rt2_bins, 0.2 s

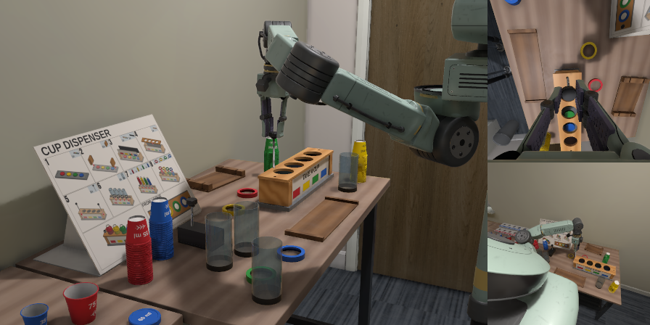R 652 -72 223, 3 0 -100, 100 -9 3, 24. Base. Camera 125 1189 507, 42 -87 -26, -90 -44 -1

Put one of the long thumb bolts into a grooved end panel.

0 127 122 121 127 127 139 225 128 128 128
